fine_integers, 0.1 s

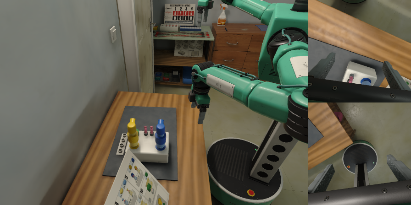R 495 -80 475, 0 0 -100, 0 -100 0, 110. L 330 427 223, 1 0 -100, -56 83 -1, 99. Base. Camera 197 1049 764, 39 -68 -62, -88 -48 -2
49544,-7985,47514,31399,-5,-48,11000,33023,42734,22305,-9214,29973,-86,9880,0,0,0

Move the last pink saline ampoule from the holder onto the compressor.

49394,-7972,47552,31406,-3,-15,11000,29497,45260,22362,-9221,30015,-29,10902,-16,0,4
